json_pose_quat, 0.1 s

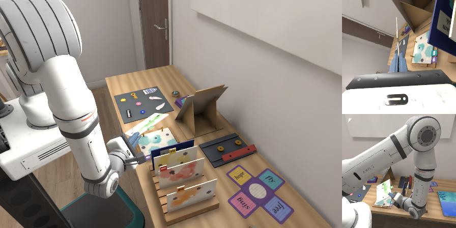R 242 -254 155, 84 51 -20, 10 -51 -85, 2. Base. Camera -20 -723 669, 53 58 -62, 73 -68 -2
{"arm": {"position": [0.242, -0.254, 0.155], "rotation": [0.455, -0.749, 0.197, -0.439], "gripper": 0.002}, "base": [0.000, 0.000, 0.000]}

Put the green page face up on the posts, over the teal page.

{"arm": {"position": [0.258, -0.241, 0.137], "rotation": [0.462, -0.710, 0.303, -0.436], "gripper": 0.000}}
